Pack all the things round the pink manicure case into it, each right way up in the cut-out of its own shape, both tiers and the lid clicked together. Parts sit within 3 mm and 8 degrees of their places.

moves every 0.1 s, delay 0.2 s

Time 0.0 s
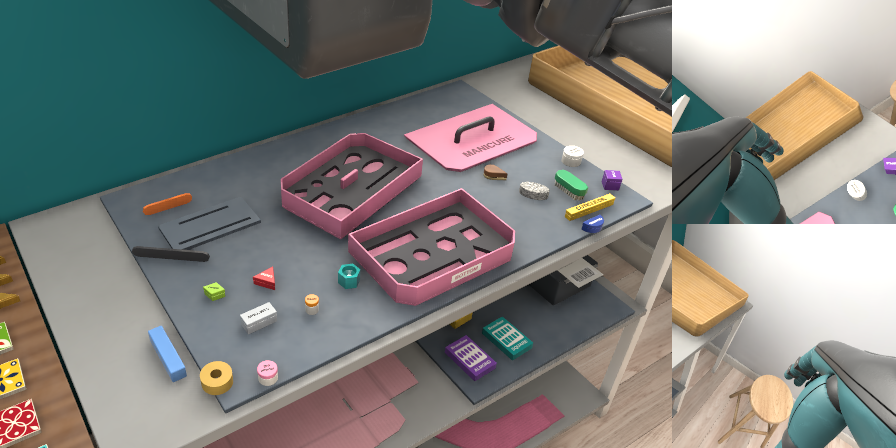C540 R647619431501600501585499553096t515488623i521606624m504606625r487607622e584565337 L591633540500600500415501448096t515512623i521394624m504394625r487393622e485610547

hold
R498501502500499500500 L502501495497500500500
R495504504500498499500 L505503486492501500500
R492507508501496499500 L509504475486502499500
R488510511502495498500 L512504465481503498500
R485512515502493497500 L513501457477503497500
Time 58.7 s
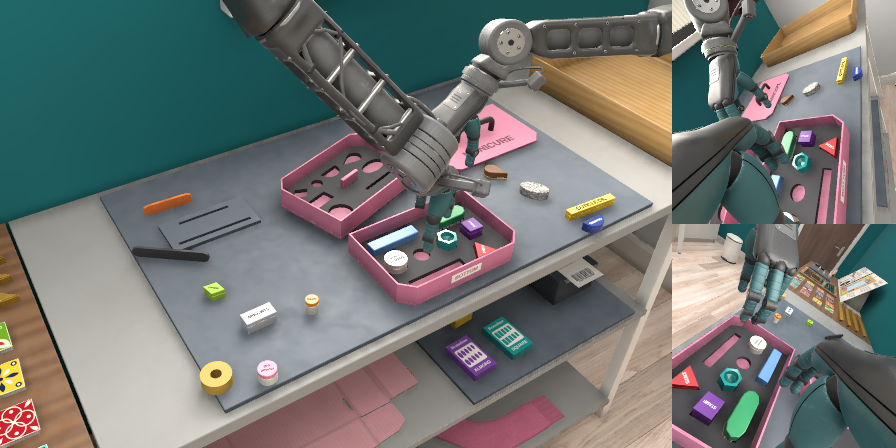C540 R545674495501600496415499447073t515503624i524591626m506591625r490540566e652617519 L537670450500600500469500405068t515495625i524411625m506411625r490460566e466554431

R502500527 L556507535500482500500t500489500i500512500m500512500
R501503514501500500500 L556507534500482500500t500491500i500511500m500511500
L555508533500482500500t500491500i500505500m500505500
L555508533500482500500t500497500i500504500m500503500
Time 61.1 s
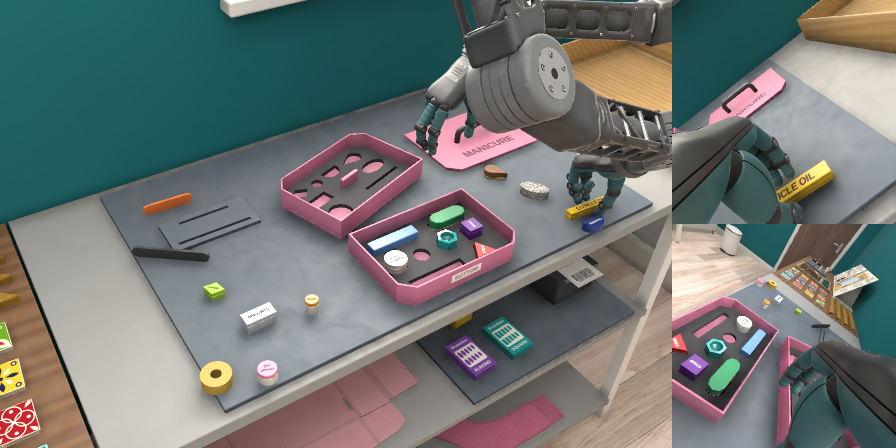C540 R546672510500600500415500447073t515503624i524591626m506591625r490540566e654619527 L610696494501600500546499411027t515474625i524432625m506432626r490460566e551604434

Lt500497500i500501500m500501500
Lt500493498i499503499m500504498r500500499
Lt500495500i500505500m500506500r500500501
Lt500497500i500504500m500504500
Lt500498501i500504501m500504501r500500501
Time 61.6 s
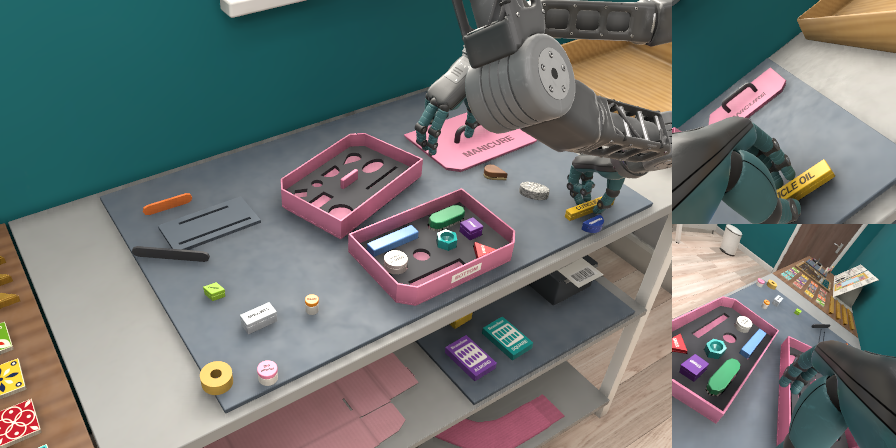C540 R546672510500600500415500447073t515503624i524591626m506591625r490540566e655619527 L610696494501600500546499411019t515469624i524435625m506435625r490460566e551604433

Lt500499500i500501500m500501500
Lt500494498i499503499m500503499r500500498
Lt501489496i499505498m500505497r500500497
Lt501487496i499506498m500506497r500500497
Lt501488496r500500497
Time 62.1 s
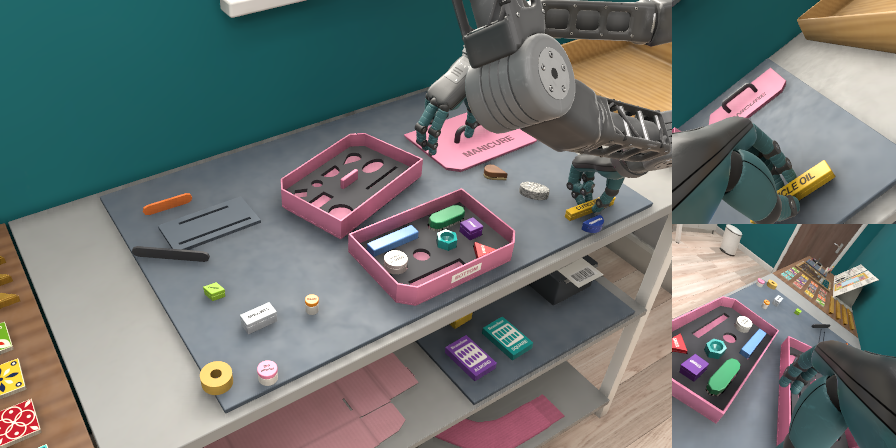C540 R546672510500600500415500447073t515503624i524591626m506591625r490540566e655619527 L610695494501600500546499411012t515467625i524439626m506439626r490460566e551604433

Li499506498m500507497r500500497
L500499501r500500497
L500496500r500500497
L500493500
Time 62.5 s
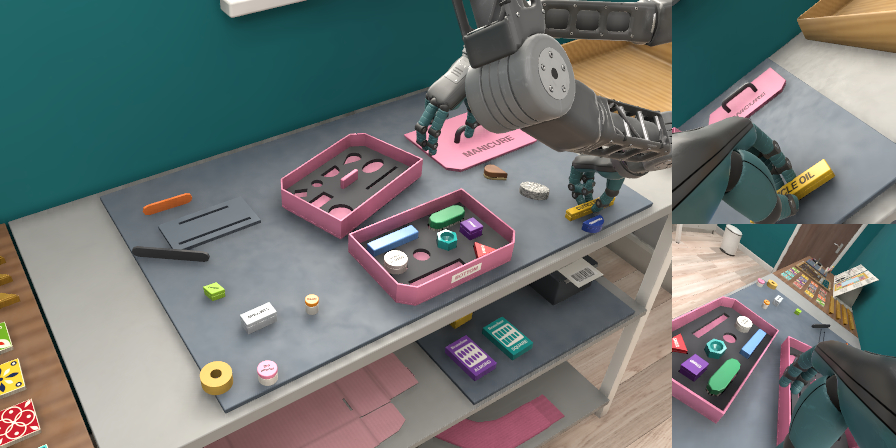C540 R546672510500600500415500447073t515503624i524591626m506591625r490540566e655619527 L610696494501600500546499411011t515465624i524440625m506440625r490460562e551604433

L500491499r500499497
L500491500
L500494500
Lr500499498
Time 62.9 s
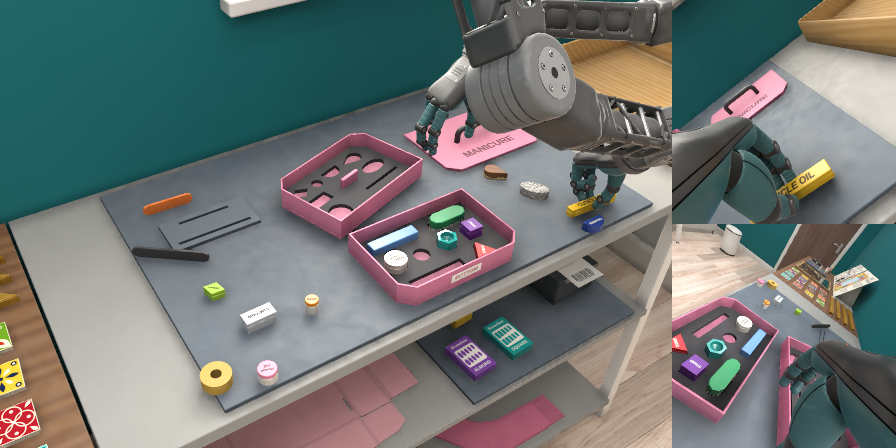C540 R546672510500600500415500447073t515503624i524591626m506591625r490540566e655619527 L610693494501600500546499411011t515465624i523440625m507440625r490459559e551603432

hold
hold
L497488498
L491477495500499500500
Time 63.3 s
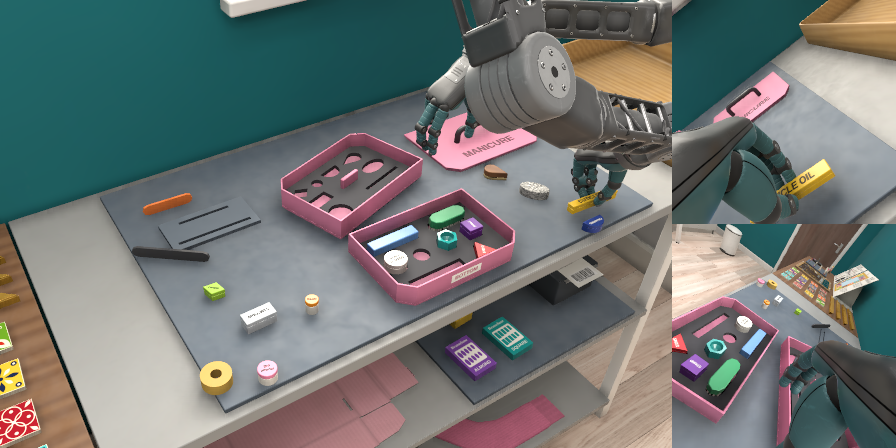C540 R546672510500600500415500447073t515503624i524591626m506591625r490540566e655619527 L610692494501600500546499411011t515465624i523440625m507440625r490458556e550603432

L475474485
L459481476499499500500
L449489470499499500500
L447496469
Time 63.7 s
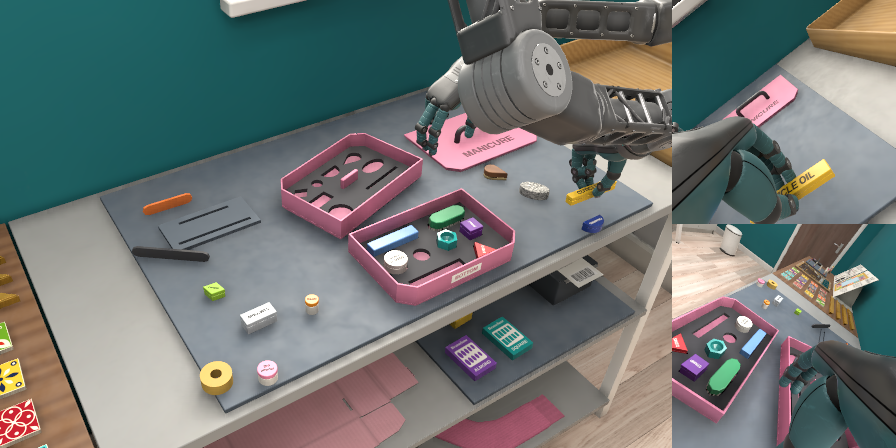C540 R547672510500600500415500447073t515503624i524591626m506591625r490540566e655619527 L606684491501600500547499412010t515465624i523440625m507440625r490458556e546600426

L447499469500499500500
L446500469500498500500
L446500469499498500500
L447501469
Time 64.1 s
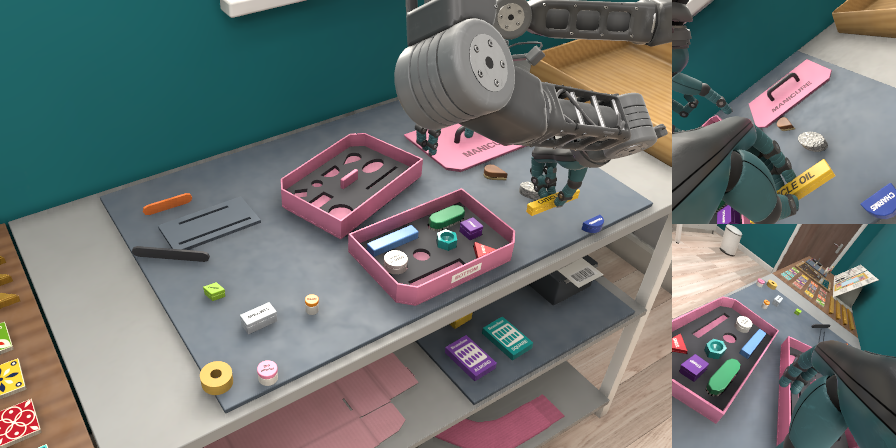C540 R546672510500600500415500447073t515503624i524591626m506591625r490540566e655619527 L585681479502600499548498412010t515465624i523440625m507440625r490458556e526592417

L447501469499499500500e451477500
L447501469
L446502469500498500500
L449505470e457481512
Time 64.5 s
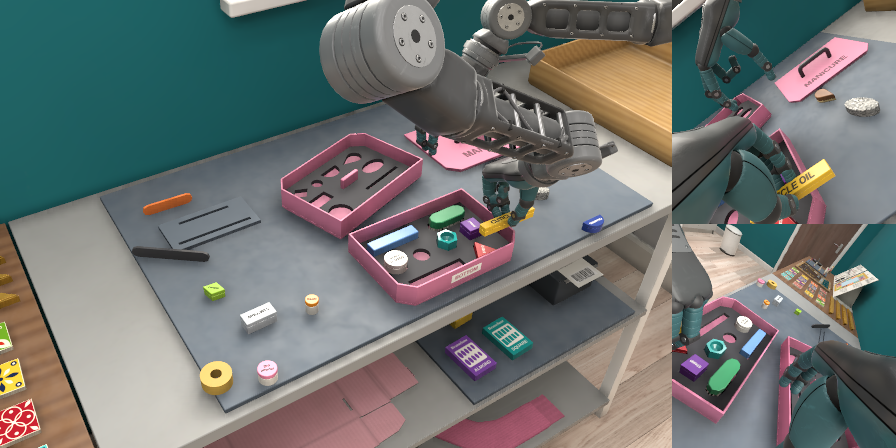C540 R546672510500600500415500447073t515503624i524591626m506591625r490540566e655619527 L563681466503600498549497413010t515465624i523440625m507440625r490458556e505582414

L455511473499499500500e466489514
L463518480
L479521487499499500500
L492521494
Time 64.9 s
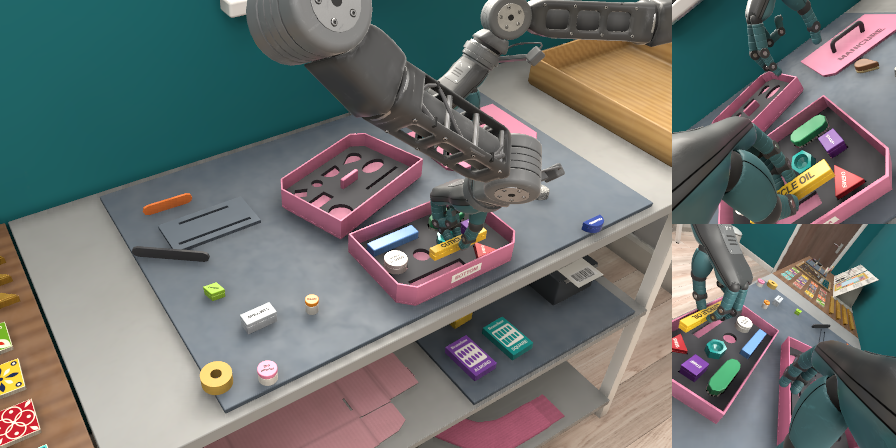C540 R546672510500600500415500447073t515503624i524591626m506591625r490540566e655619527 L542683454503600497551496414010t515465624i523440625m507440625r490458556e488574418

L499513499
L500505500
hold
hold
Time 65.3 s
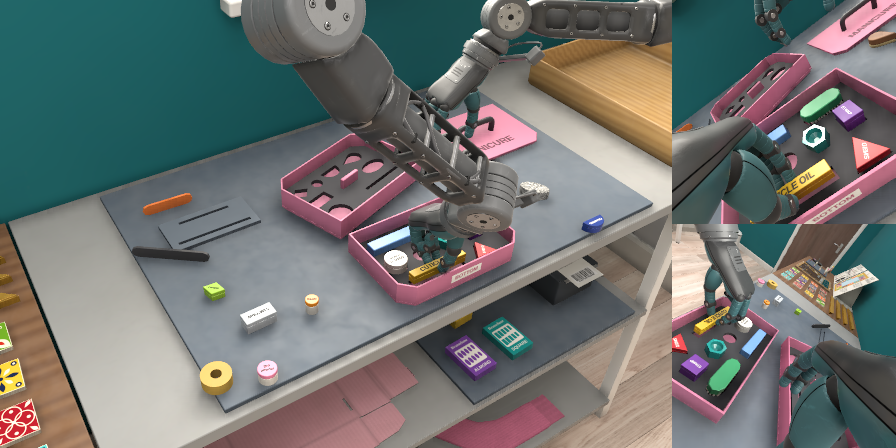C540 R546672510500600500415500447073t515503624i524591626m506591625r490540566e655619527 L537691451503600497551495414010t515465624i523440625m507440625r490458556e488576419

L500501500
L501503500499500499500
L500503500
L500503500
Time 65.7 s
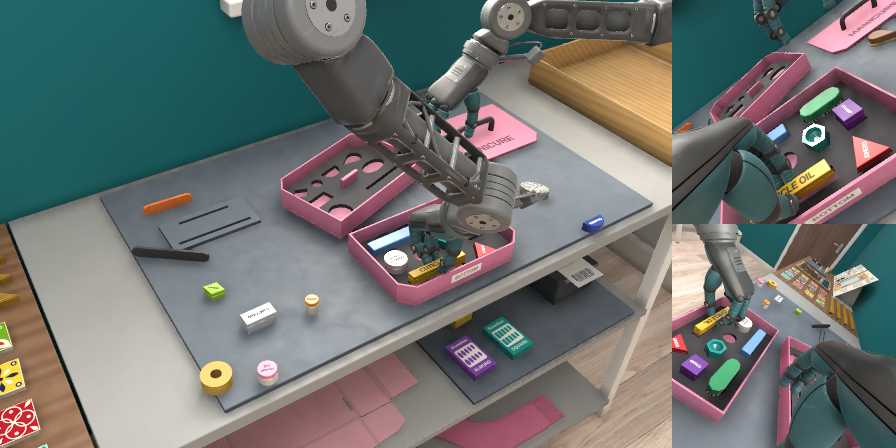C540 R546672510500600500415500447073t515503624i524591626m506591625r490540566e655619527 L537691451503600496551495414010t515465624i523440625m507440625r490458556e488576419

L500502500
L500501501
L500501501
L500503500
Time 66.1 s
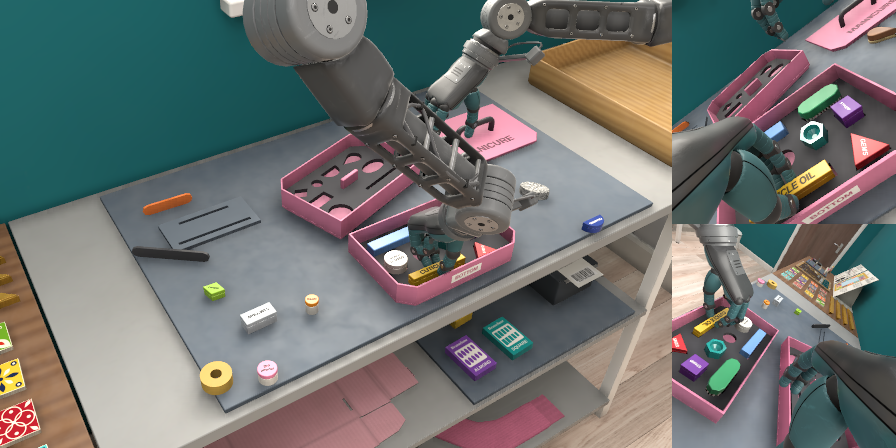C540 R546672510500600500415500447073t515503624i524591626m506591625r490540566e655619527 L537693451504600496551494414010t515465624i523440625m507440625r490458556e488576419

L500504500
L500503500
hold
hold
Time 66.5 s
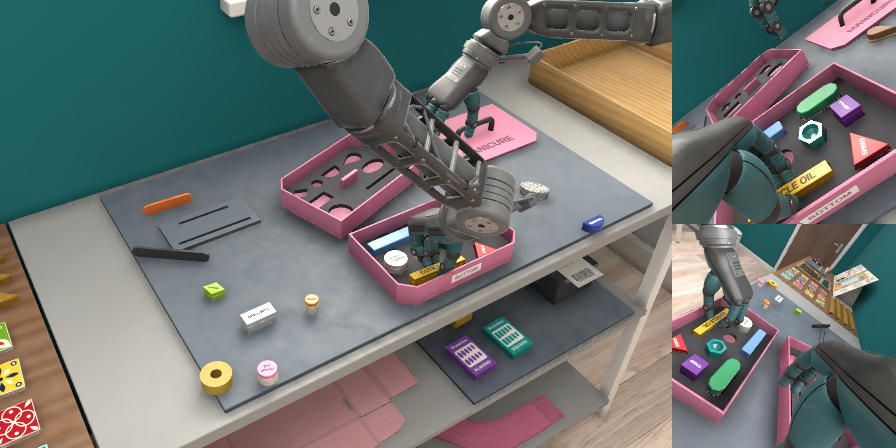C540 R546672510500600500415500447073t515503624i524591626m506591625r490540566e655619527 L537693451504600496551494414010t515466624i523440625m507440625r490458556e489577419

Lt500491498i500504499m499504499r500499500
L500502499t500497499i500501499m500502499r500499500
Lt500501500i500499500m500499500r500501500
Lt500503500i500496501m500497500r500501500
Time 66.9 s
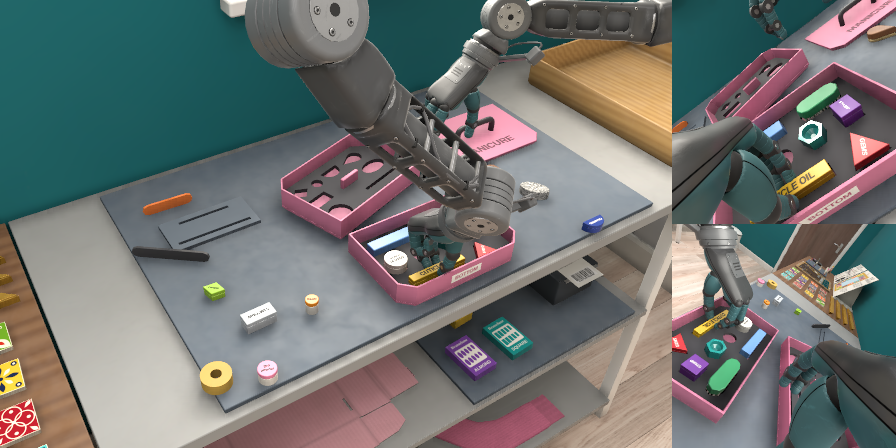C540 R546672510500600500415500447073t515503624i524591626m506591625r490540566e655619527 L537693451504600496551494414011t515466624i523440625m506440625r490458556e489577419

Li500496501m500497500
hold
hold
Lt500503500i500496501
